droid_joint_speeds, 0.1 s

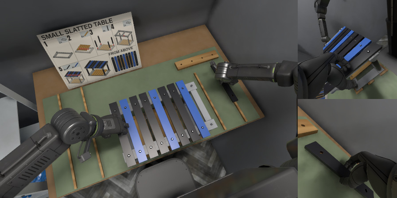R joints 79 54 -124 84 55 -73 140, 473 -445 41, 0 0 -100, 1 -100 0, 25, tips 13 20 104, 20 57 106, 5 57 105, -8 34 49, -18 33 44. L joints 85 68 -93 131 101 -58 -33, 357 159 250, 0 10 -100, 0 100 10, 35, tips 13 -15 105, 20 -62 104, 5 -62 104, -9 -34 55, -18 -33 50. Torso joints 851. Base. Camera 212 102 847, 35 -15 -92, -35 -94 2

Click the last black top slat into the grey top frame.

[0.00, -0.01, 0.00, -0.02, 0.01, 0.00, -0.01, 0.88, 0.000, 0.000, 0.000, 0.000, 0.000, 0.000, 0.000, 0.000, 0.000, 0.001, 0.009, -0.016, -0.004, 0.010, -0.006, -0.01, -0.01, 0.00, -0.01, 0.00, -0.01, -0.04, 0.55, 0.000, 0.000, 0.000, 0.000, 0.000, 0.000, 0.009, -0.009, 0.006, 0.000, 0.000, 0.000, 0.000, 0.000, 0.000, -0.001, 0.000, 0.000, 0.00]
